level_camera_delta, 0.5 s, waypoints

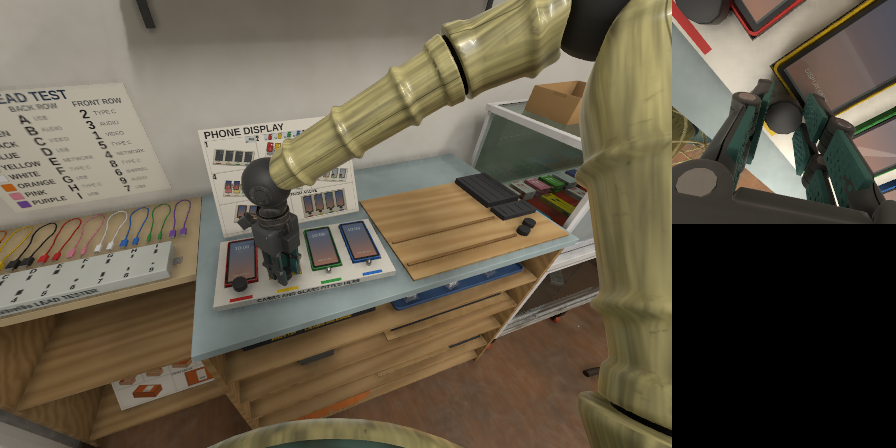R -120 482 407, 0 100 0, 59 0 81, 30. Base. Camera 1391, 0 65 76, 100 0 0

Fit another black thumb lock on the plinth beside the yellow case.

R500506500500511500496 B500500500
